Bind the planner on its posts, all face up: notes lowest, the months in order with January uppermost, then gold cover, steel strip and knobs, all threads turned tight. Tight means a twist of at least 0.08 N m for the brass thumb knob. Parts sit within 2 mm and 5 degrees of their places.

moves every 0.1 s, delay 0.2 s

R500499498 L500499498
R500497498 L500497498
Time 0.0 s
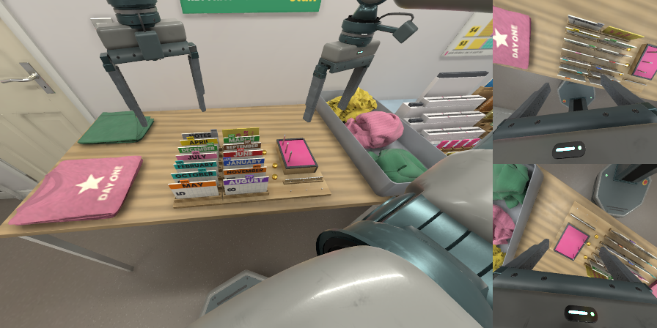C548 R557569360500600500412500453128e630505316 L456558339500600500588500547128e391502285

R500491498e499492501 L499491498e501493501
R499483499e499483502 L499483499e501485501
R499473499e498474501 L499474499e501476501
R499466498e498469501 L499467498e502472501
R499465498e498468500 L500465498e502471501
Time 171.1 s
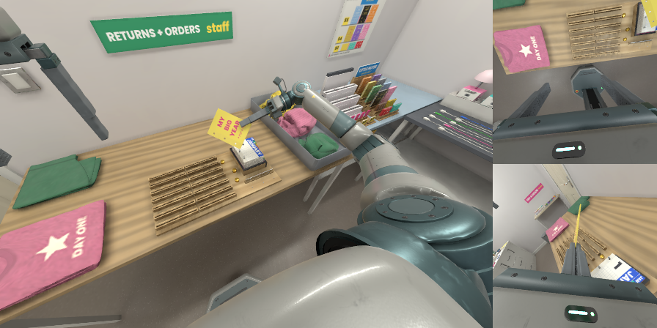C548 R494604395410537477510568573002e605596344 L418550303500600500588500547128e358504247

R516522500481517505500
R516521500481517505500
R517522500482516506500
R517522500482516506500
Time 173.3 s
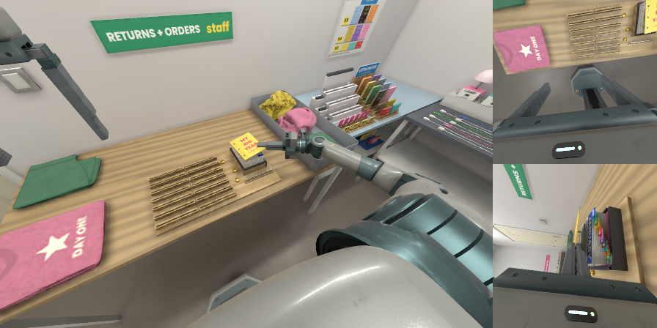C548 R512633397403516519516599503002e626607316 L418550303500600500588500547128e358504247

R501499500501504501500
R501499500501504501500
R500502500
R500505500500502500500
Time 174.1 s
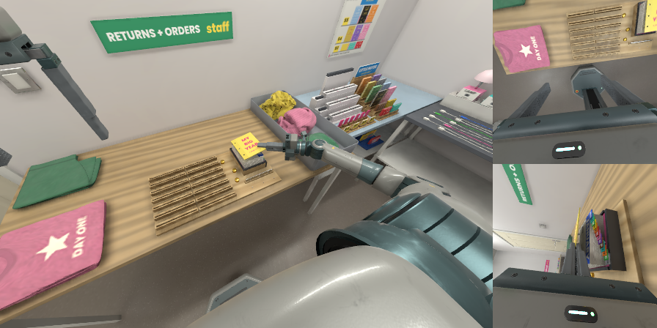C548 R513635397404515524516599502002e627608314 L418550303500600500588500547128e358504247

hold
hold
R500499498500500500510
hold
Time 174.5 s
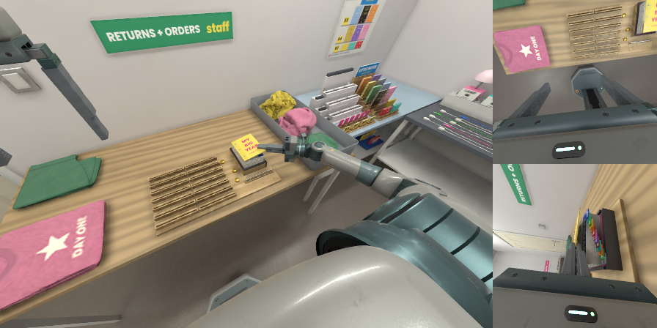C548 R513637397404515525516599502002e626610313 L418550303500600500588500547128e358504247

hold
hold
R500498499
R506498500
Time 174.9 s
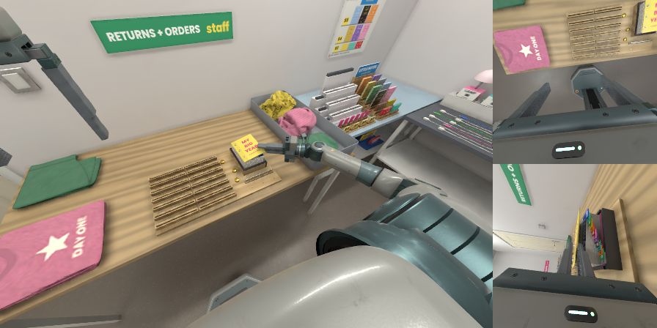C548 R513637397404515525516599502012e627610313 L418550303500600500588500547128e358504247

R514497502
R525495503501499499500
R531494503503498499500
R529495498507494498500
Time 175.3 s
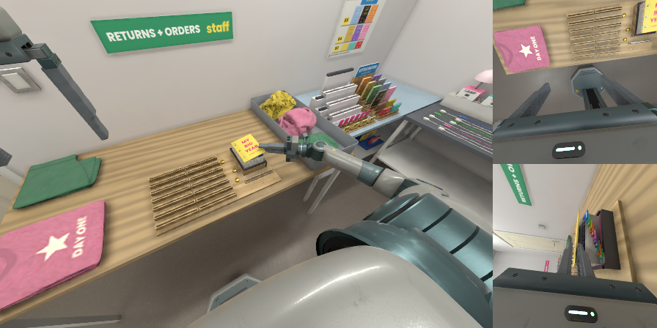C548 R515637398404515525516599502012e627609313 L418550303500600500588500547128e358504247

R521497492511490497503
R512499486515487495500
R507500483517485494500
R505501481518484494500
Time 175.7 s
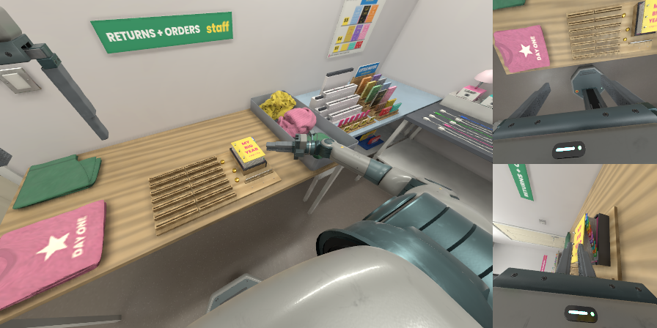C548 R524636398403516519518598511015e629607311 L418550303500600500588500547128e358504247

R505501481518483494500
R505501481518483494500
R506501481518483494504
R506501481518483494500
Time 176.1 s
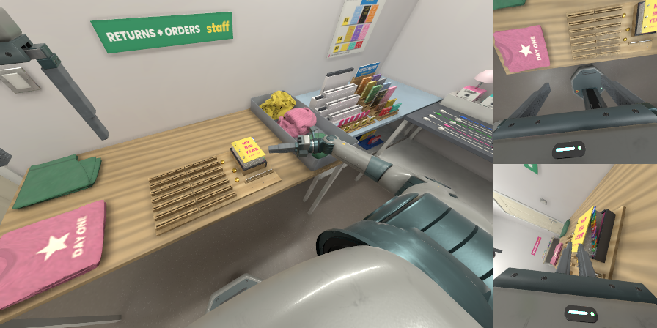C548 R526636392402520504520591536015e629606314 L418550303500600500588500547128e358504247

R506501481518483494500
R506502482518483494500
R506502482518483494500
R505502484518483494500
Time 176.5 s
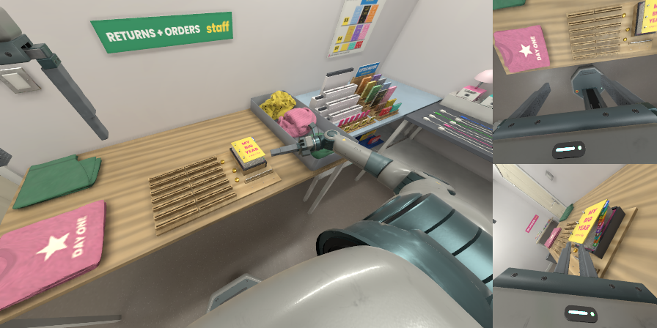C548 R528637386404526492518582554019e628605315 L418550303500600500588500547128e358504247

R504503485518483494500
R501505489518484494500
R500506492518484494500
R498507495518484494500
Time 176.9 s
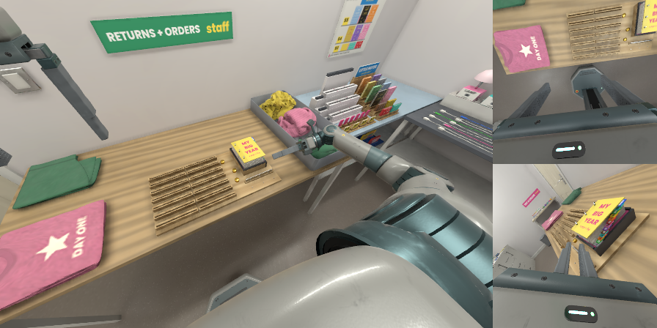C548 R530638382408535481511568572019e628603318 L418550303500600500588500547128e358504247

R498507495518483493500
R498508496518483493500
R498508496518483493500
R498508497518483494500
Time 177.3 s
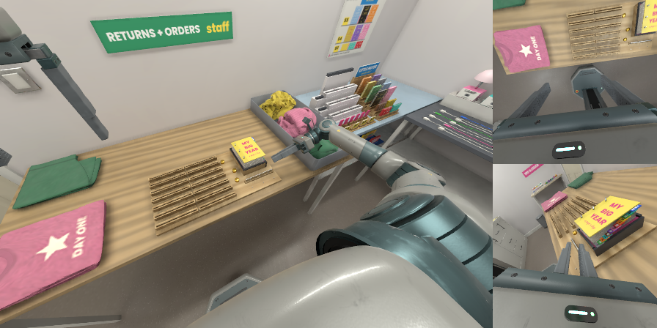C548 R529641380415546473501552585019e625602322 L418550303500600500588500547128e358504247

R499508497518483494500
R499507497519484494500
R499508497519484494500
R498508497519484494500
